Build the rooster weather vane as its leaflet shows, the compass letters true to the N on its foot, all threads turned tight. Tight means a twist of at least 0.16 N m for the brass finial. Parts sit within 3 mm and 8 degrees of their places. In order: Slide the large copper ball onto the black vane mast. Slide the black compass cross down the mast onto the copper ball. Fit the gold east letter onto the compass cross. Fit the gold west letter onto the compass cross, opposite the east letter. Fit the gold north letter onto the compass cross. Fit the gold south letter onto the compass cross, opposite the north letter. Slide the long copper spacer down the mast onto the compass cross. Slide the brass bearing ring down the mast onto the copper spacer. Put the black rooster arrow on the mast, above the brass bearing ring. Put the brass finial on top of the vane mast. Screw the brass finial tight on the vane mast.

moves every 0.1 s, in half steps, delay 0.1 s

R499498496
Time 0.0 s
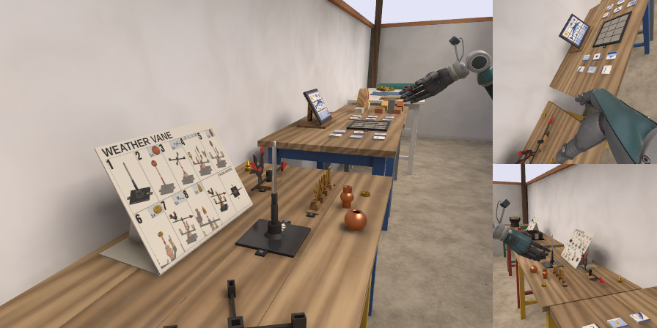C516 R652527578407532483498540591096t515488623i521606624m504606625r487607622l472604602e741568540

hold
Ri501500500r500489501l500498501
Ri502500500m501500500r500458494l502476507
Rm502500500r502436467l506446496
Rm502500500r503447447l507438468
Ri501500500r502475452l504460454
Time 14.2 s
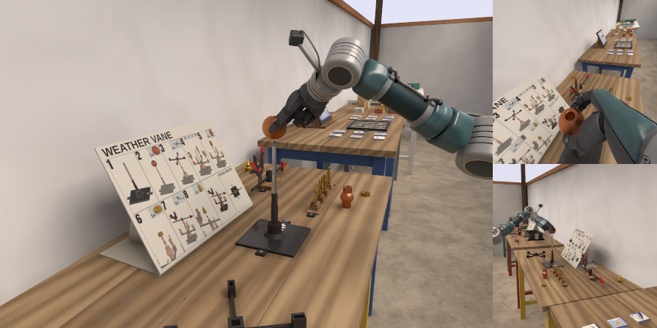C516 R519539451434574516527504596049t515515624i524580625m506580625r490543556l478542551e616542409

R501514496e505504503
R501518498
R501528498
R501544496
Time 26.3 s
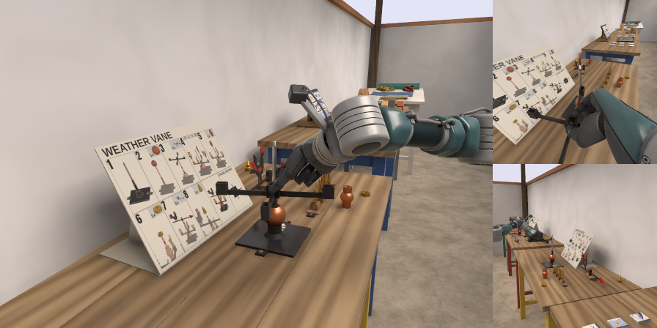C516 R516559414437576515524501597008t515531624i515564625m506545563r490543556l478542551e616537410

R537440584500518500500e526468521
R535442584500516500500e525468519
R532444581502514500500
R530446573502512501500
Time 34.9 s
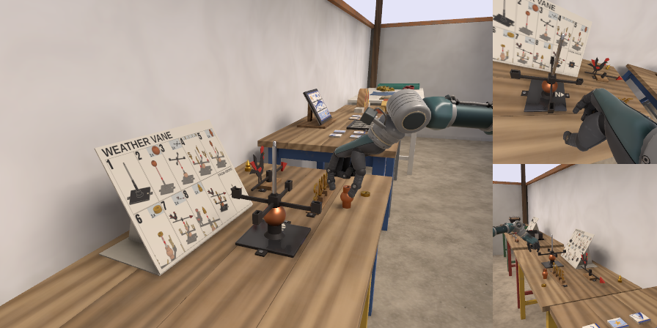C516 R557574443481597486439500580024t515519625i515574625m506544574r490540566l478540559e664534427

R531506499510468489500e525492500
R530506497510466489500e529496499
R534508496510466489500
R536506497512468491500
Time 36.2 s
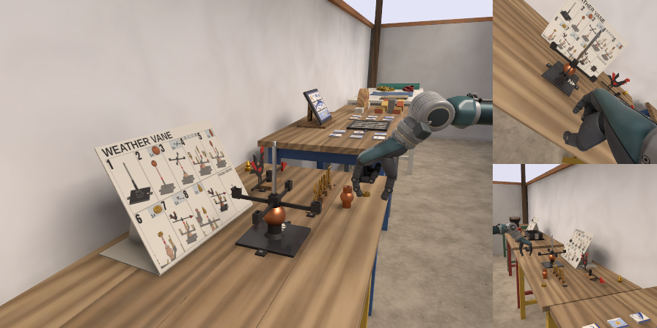C516 R574577443499600498409500541024t515519625i515574625m506544574r490540566l478540559e679532426

hold
Rt500497500i500505501m499500504
Rt499487501i502513502m499504522
Rt499476500i504525500m498526543
Rt500474499i505525499m499551546
Rt500480497i506517498m499553529
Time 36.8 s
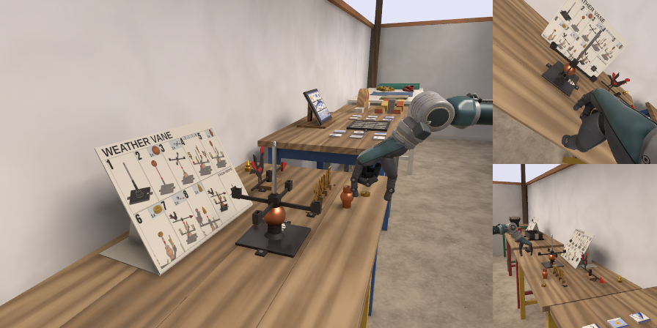C516 R574577443499600498409500541044t515508626i517587627m505547596r490540566l478540559e679532426

Ri505509498m502540509
Rt500496499m502520500
hold
hold
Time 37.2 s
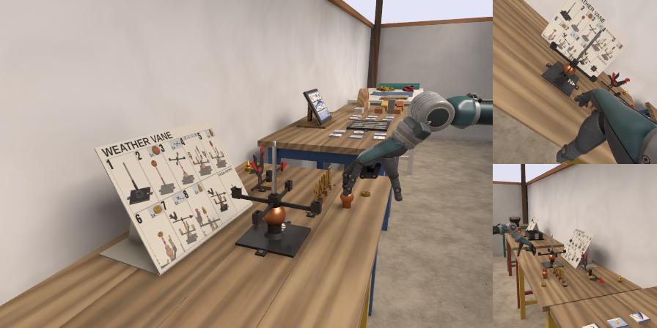C516 R574577443499600498409500541096t515488623i523604625m506603625r490540566l478540559e679532426

B502498500
B507494500
B515487500
B523480499
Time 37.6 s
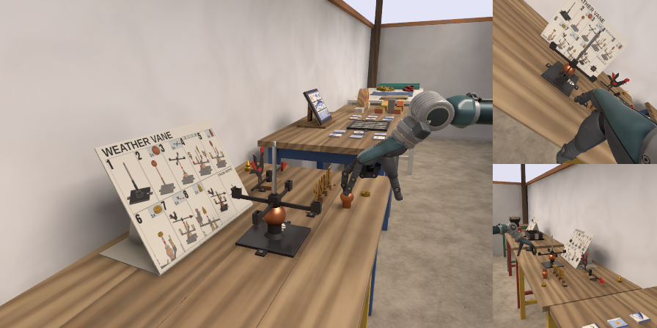C516 R574577444499600499409500541096t515488623i523603625m506606625r490540566l478540559e678532428

B531473499
B537468499
B542463499
B546460499
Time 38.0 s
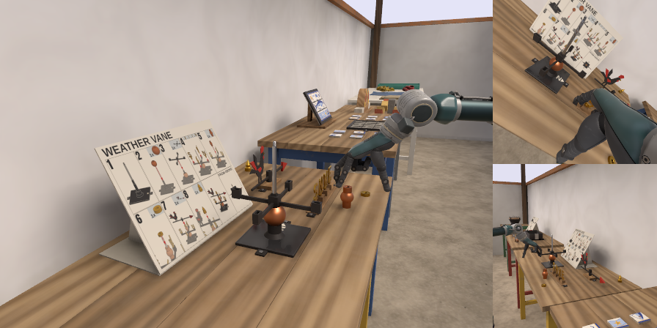C516 R573577462499600498409500541096t515488623i523603625m506606625r490540566l478540559e677532444

B549457499
B550456499
B550456499
B549458499
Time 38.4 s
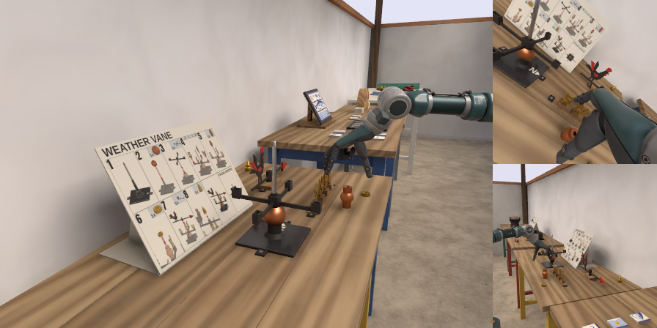C516 R572577490499600498409500541096t515488623i523603625m506606625r490540566l478540559e676532472

B547460499
B543463499
B538467499
B531472499
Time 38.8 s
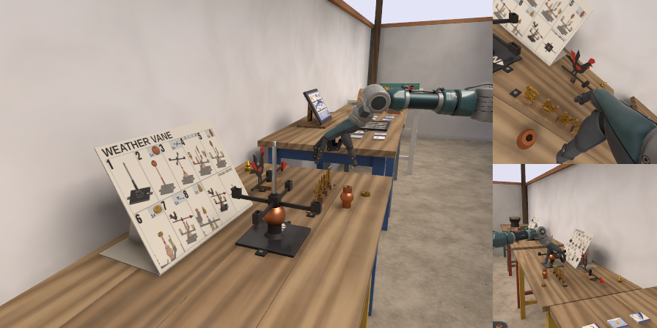C516 R570577517499600498409500542096t515488623i523603625m506606625r490540566l478540559e674532499

B524479499
B517485500
B509492500
hold
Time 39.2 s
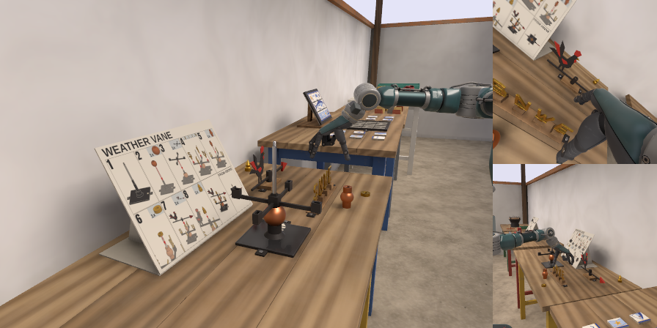C516 R569577532499600498409500542096t515488623i523603625m506606625r490540566l478540559e673532514

hold
hold
hold
hold
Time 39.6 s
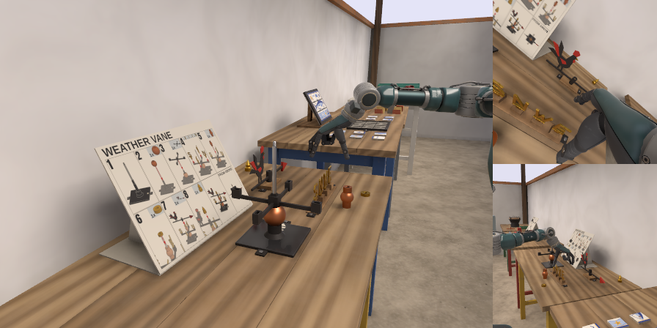C516 R569577532499600499409500542096t515488623i523603625m506606625r490540566l478540559e673532514

hold
hold
hold
R508498500500502500500t500505501i500496500m500494500
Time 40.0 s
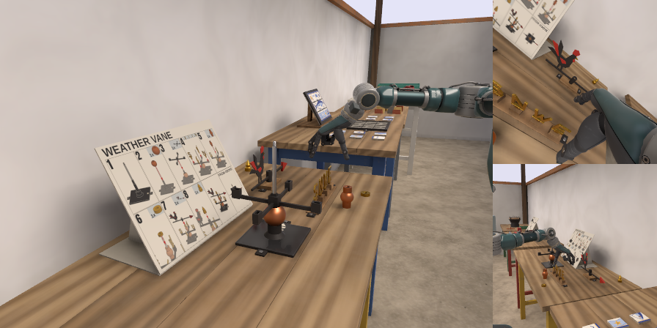C516 R569577533499600498409500542096t515488623i523603625m506606625r490540566l478540559e673532514

R515498502t500511501i500490500m500488500
R513498501t500512501i500491500m500488500
Rt500513500m500488500
Rt500512500i501494499m500488500
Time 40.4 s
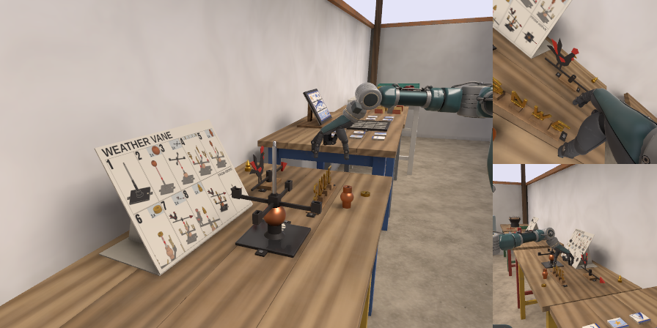C516 R571577534499600498410500543082t515497624i523593626m506596625r490540566l478540559e675532514

Rt500513500i500490500m500488500
Rt500513500i500489500m500488500
Rt500512500i500489500m500488500
Rt500510500i500489500m500488500
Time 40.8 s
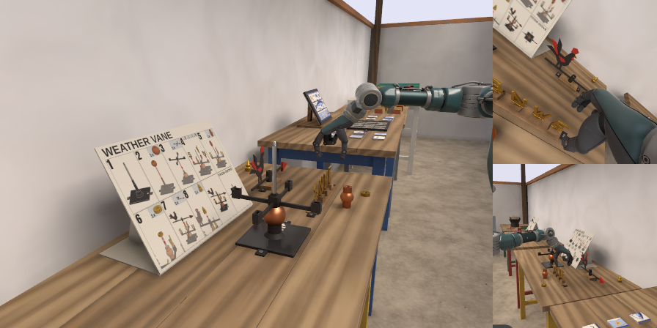C516 R571577534499600498410500543055t515512624i523584626m506582625r490540566l478540559e675532514

Rt500509500i500488500m500489500
Rt500507500i500494500m500495500
Rt500502500i500494500m500496500
Rt500503500
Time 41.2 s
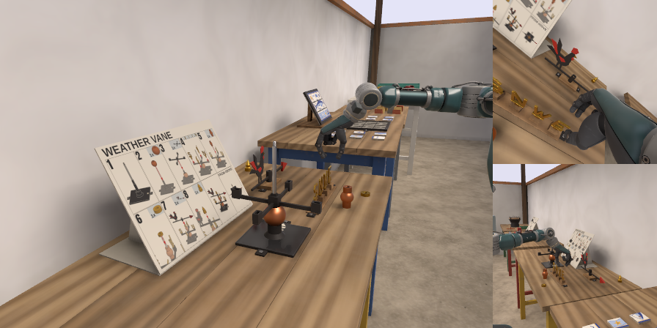C516 R571577534499600498410500543031t515524624i524571626m506569625r490540566l478540559e675532514

Rt501505499i500495499m500496499
R499508496t500502500i500499500m500499500
R499522496
R497538497500502502500
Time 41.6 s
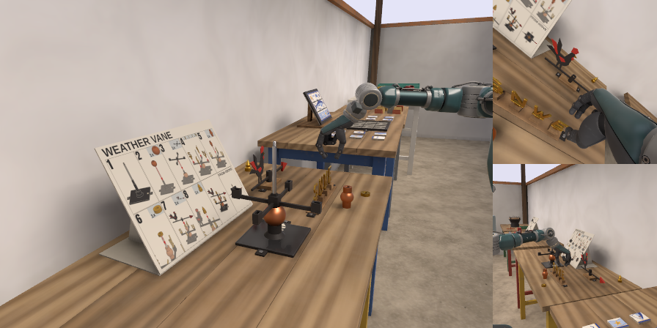C516 R571578533499600498410500543023t515528624i524567625m506566625r490540566l478540559e675532514

R497548497m500501500
R499546494
R499536496
R500526498
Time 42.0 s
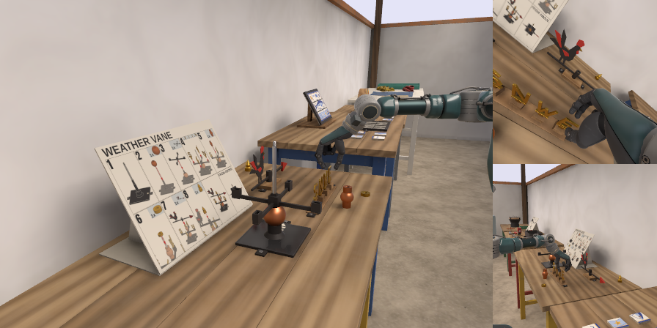C516 R571587533499600498410500544026t515526624i524568626m506567625r490540566l478540559e675536514

R500520498
R501512496
hold
hold
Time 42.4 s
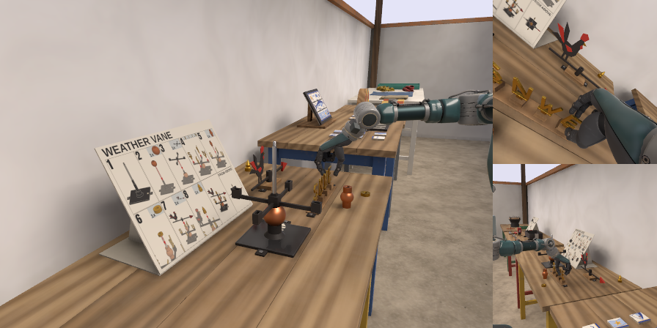C516 R571592533499600498410500544026t515526624i524568626m506567625r490540566l478540559e675538514

R500498498
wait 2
Rt500501500i500498500m500499500
Rt500505500i500494500m500495500
Ri500494500
Rt500505500i500493500m500495500
Rt500505500i500493500m500495500
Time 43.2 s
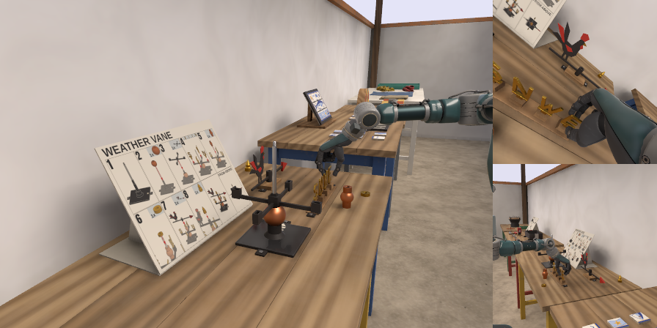C516 R571592533499600498410499544018t515530624i524563626m506564625r490540566l478540559e675538514

Rt500504500i500493500m500495500
Rt500504500i500493499m500495500
Rt500505500i500493499m500495500
Rt500505500m500495500
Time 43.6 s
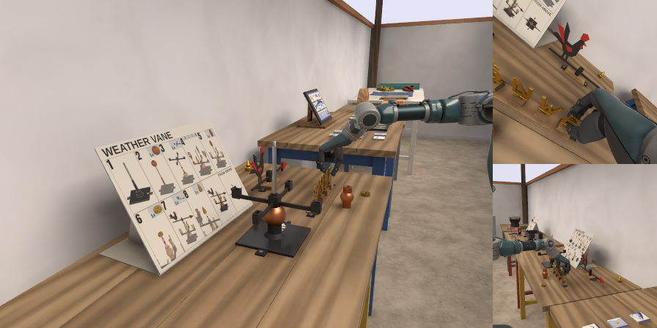C516 R571592533499600498410499544007t515535624i524555626m506558625r490540566l478540559e675538514

Rt500505500i500499500m500495500
Rt500502499i499498499m500500499
Rt500507497i498495498m500498498r500501499l500500499
Rt501513495i498492497m500496497r500500497l500500497
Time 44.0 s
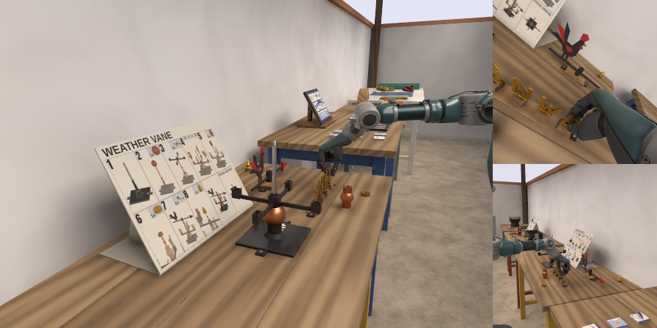C516 R571592533499600498410499544002t515537625i524553626m506554625r490540566l478540559e675538514

Rt501515495i498491497m500494498l501500497
Rr500500497
R501492498r500500497l501501498
R501484498m499495497l500500498
